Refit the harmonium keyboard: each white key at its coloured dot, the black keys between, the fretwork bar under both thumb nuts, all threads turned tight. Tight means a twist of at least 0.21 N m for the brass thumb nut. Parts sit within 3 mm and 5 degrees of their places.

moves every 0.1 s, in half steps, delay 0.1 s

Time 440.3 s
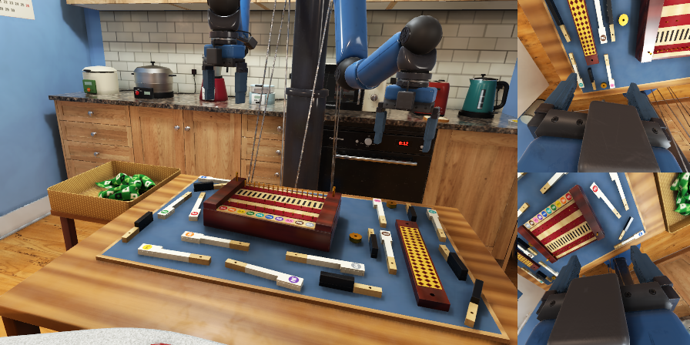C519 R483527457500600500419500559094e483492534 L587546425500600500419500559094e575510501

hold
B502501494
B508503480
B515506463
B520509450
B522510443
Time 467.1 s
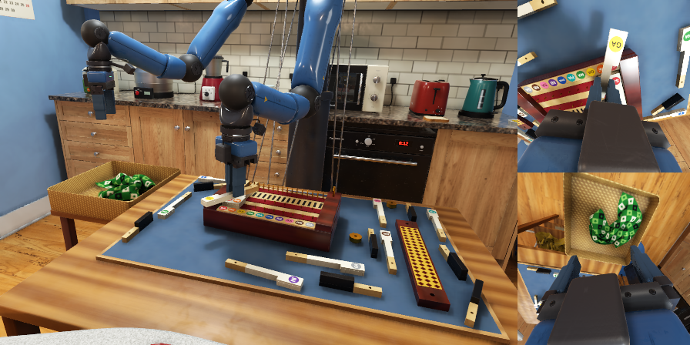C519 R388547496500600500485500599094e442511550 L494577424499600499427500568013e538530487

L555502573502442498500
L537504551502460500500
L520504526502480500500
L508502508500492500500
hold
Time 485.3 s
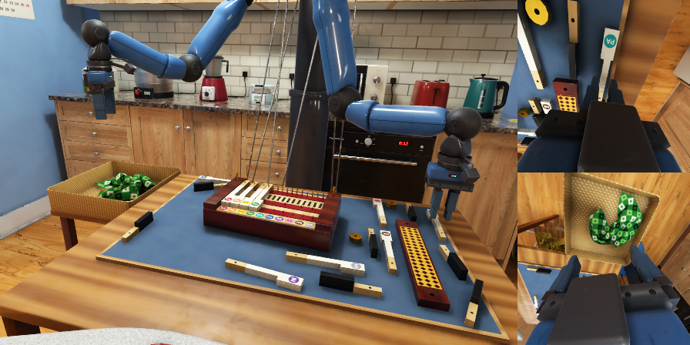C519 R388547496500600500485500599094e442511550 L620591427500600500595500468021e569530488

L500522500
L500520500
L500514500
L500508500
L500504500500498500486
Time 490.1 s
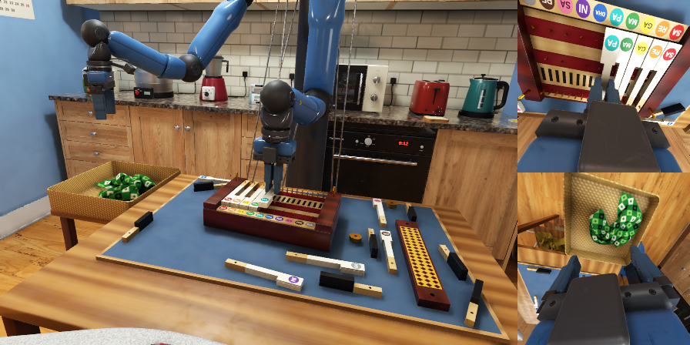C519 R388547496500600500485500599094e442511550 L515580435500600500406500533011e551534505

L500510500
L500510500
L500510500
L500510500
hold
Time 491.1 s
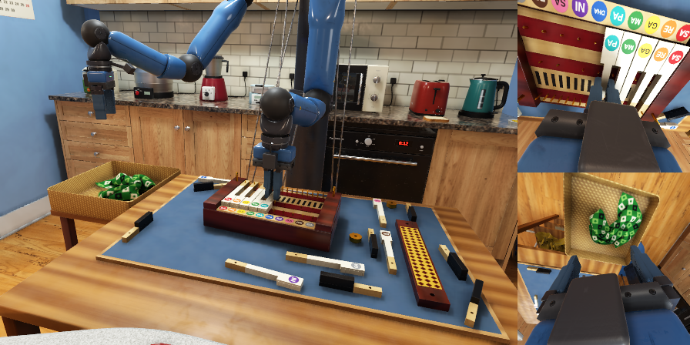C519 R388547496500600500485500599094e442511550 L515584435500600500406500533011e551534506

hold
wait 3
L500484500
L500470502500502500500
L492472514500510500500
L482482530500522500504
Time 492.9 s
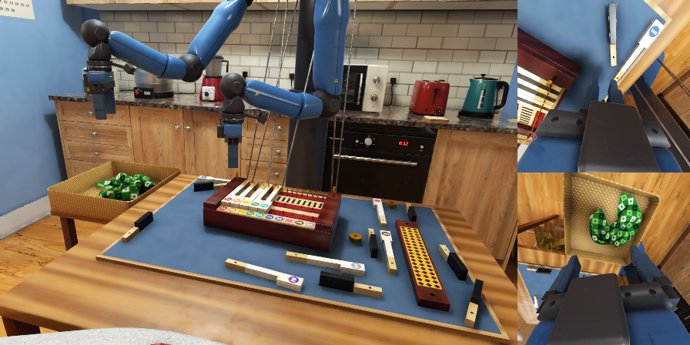C519 R388547496500600500485500599094e442511550 L485579483500600499499501600020e559533510

L471550542502530502500
L488542518502514502500
L498524506
hold
L500500500
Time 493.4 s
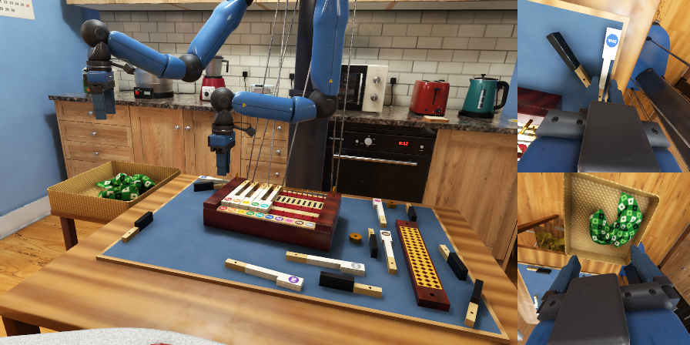C519 R388547496500600500485500599094e442511550 L478590493500600500526500597020e556534509

hold
hold
L500508500
L502516500
L502520500
L500522500
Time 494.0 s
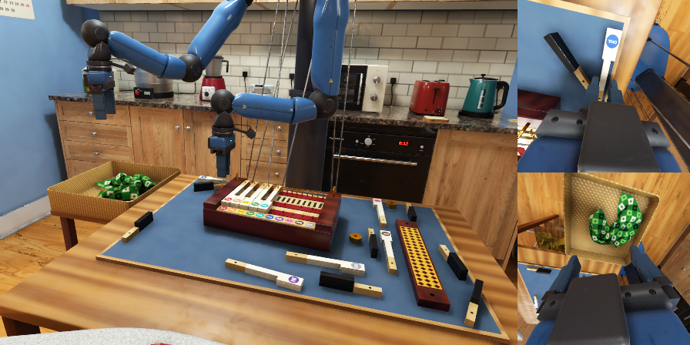C519 R388547496500600500485500599094e442511550 L478592493500600500526500597020e557534509

L500518500
L500514500
L500508500
L500504500500500500486
hold
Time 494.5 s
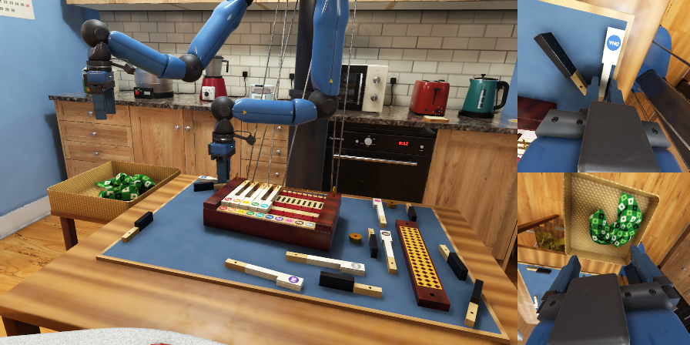C519 R388547496500600500485500599094e442511550 L478597493500600500526500597020e557534509

hold
hold
hold
hold
L500494500
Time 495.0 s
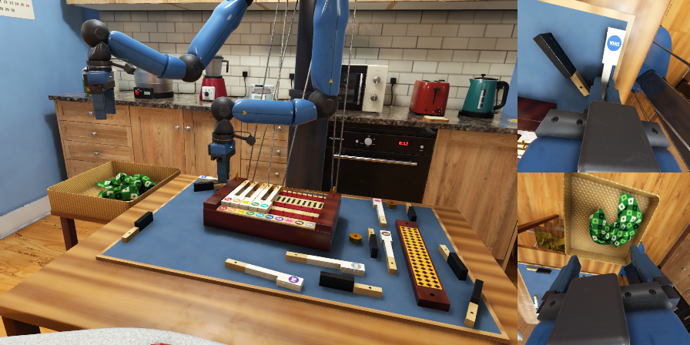C519 R388547496500600500485500599094e442511550 L478597493500600500526500597011e556534509

L500468500
L502436498500498500500
L508408490500492500500
L518396476500482500500
L541420447500462498500
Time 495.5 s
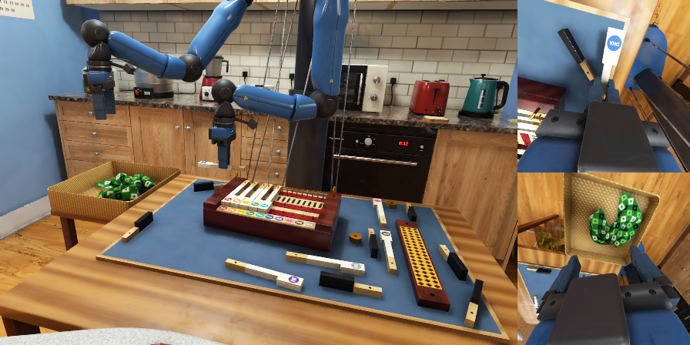C519 R388547496500600500485500599094e442511550 L479581491499600500521500598011e557534509

L561454417500440498500
L576480399500428498500
L582494391498424498500
L584500389498420498500
L582502389498420498500
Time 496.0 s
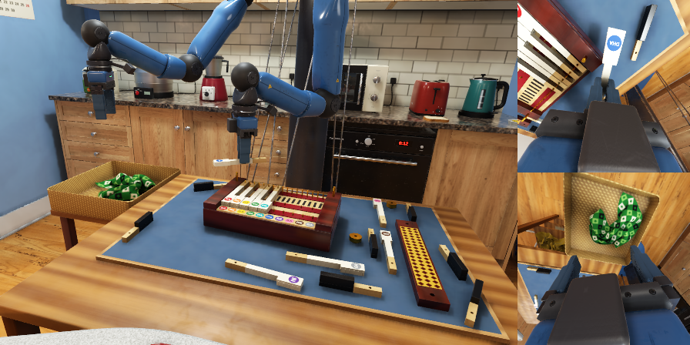C519 R388547496500600500485500599094e442511550 L497571466500600501461499592011e559533513

L582502389498420498500
L580504391498422498500
L572512403498430498500
L559522421498444498500
L539524451498464500500
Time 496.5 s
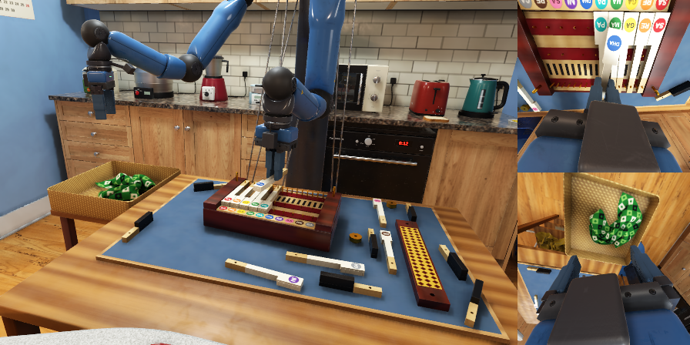C519 R388547496500600500485500599094e442511550 L518573438500600501411500545011e552534508

L518522478498484500500
L504512492
L500504498500498500500
L500500500
hold
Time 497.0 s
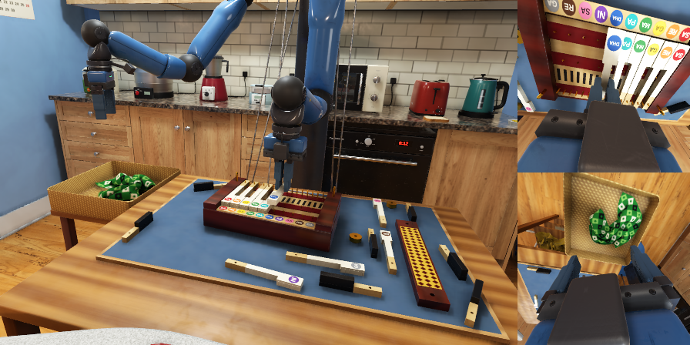C519 R388547497500600500485500599094e442511550 L521577433500600500406500534011e551534505

hold
hold
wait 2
L500502500500498500500
L500506500
L502510500
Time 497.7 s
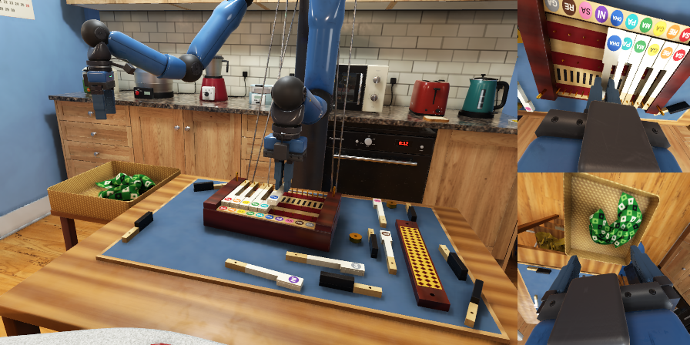C519 R388547496500600500485500599094e442511550 L521577433500600500406500533011e551534505

L502510502
L500510502
L500510500
L500510500
L500510500
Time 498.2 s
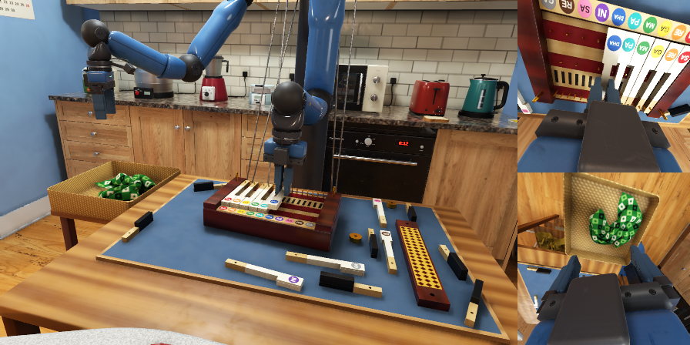C519 R388547496500600500485500599094e442511550 L521580433500600500406500533011e551534506

L500510500
L500510500
L500510500
L500506500
hold
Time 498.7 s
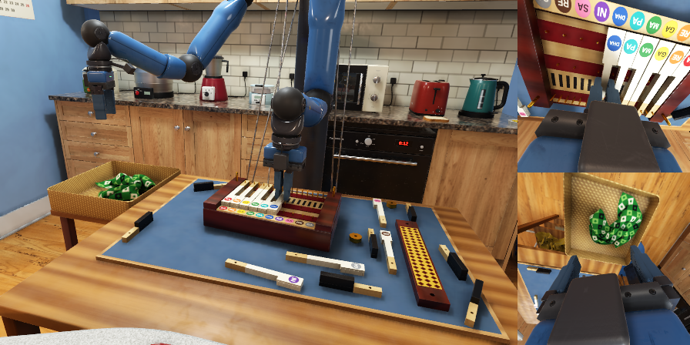C519 R388547496500600500485500599094e442511550 L521583433500600500406500533011e551534506

L500500500500500500510
L500500500500500500505
hold
hold
hold
hold
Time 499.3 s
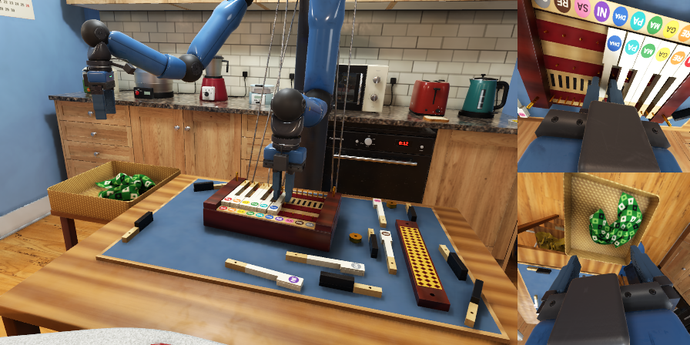C519 R388547496500600500485500599094e442511550 L521584433500600500406500533016e551534506

hold
hold
L502488502
L500478498500498500500
L496480482500486500500
L491486460500470500504
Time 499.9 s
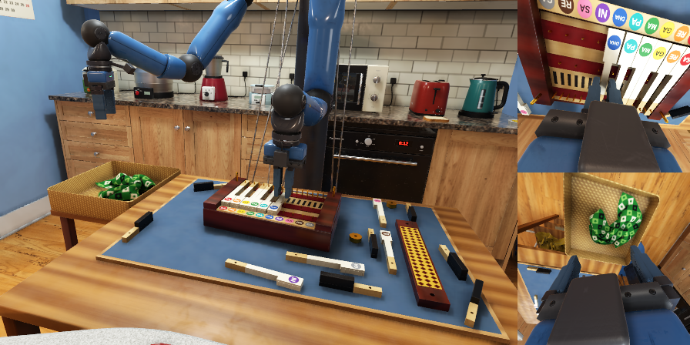C519 R388547496500600500485500599094e442511550 L521581432500600500405500531016e551534506

L483494426500444498500
L476500396500420498500
L470500380500408500500
L470500372498402500500
L470500372498400500500
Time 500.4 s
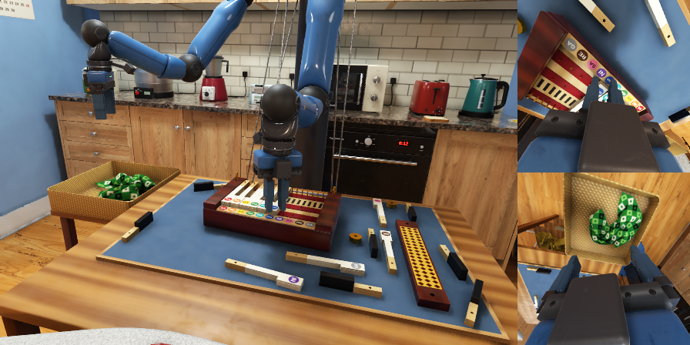C519 R388547496500600500485500599094e442511550 L515580407500600501407501464020e543530484

L470502378498404500500
L476516398498420500500
L481534418498438502500
L487540446498458502500
L494538474498478500500
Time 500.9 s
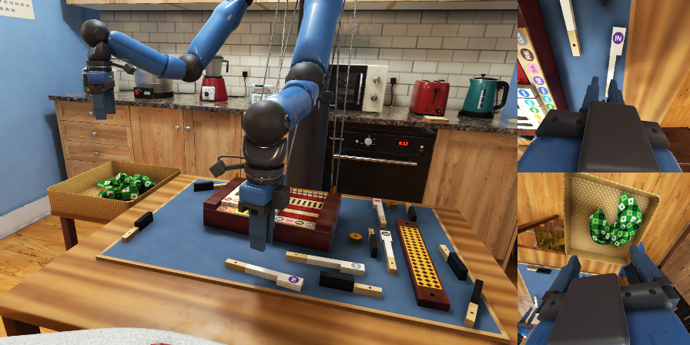C519 R388547496500600500485500599094e442511550 L507585378500600501456501410020e534514454

L498528492498490500500
hold
hold
hold
hold
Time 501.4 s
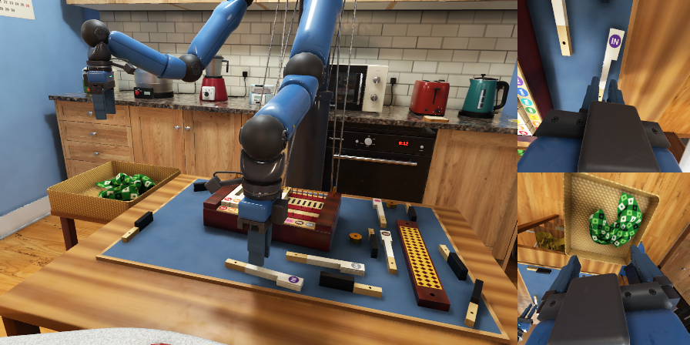C519 R388547496500600500485500599094e442511550 L507590376500600500463500407020e532509449

L500502500
L500508500
L500514500
L500520500
L502522500
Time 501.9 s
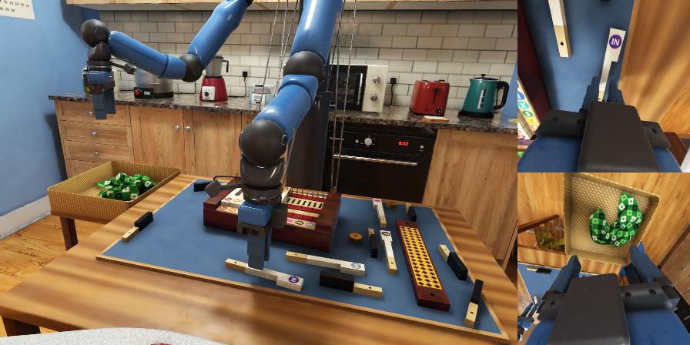C519 R388547496500600500485500599094e442511550 L507592376500600500463500407020e531508448

L500518500
L500514500
hold
L500502500500500500486
hold
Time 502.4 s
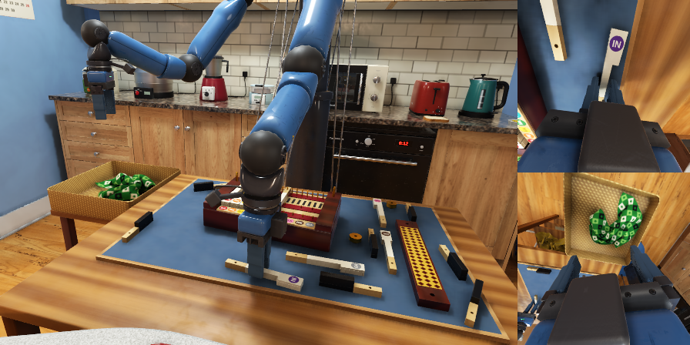C519 R388547496500600500485500599094e442511550 L507596376500600500463500407020e530505445

hold
hold
hold
hold
L502494500
L500466500
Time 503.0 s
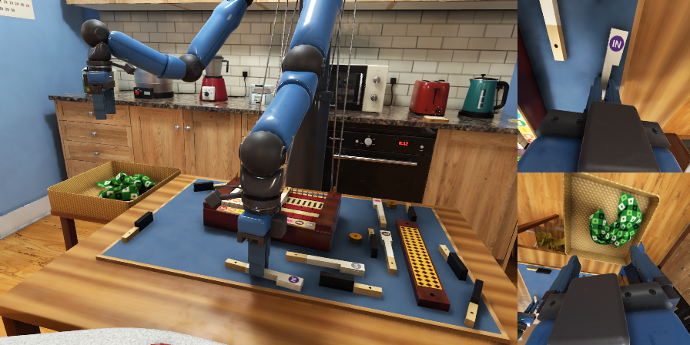C519 R388547496500600500485500599094e442511550 L507597376500600500463500407012e530504445

L500434502500502500500
L506418516500512500500
L512416532500524500500
L523440560500548500500
L535474593502574500500
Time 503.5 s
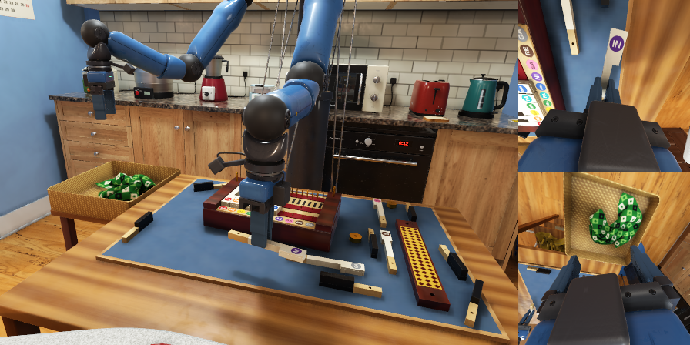C519 R388547496500600500485500599094e442511550 L508580379500600499454499411012e534515455

L542496615502590498500
L544500623502598498500
L544500627502600500500
L544502627502602500500
L540502613502592498500
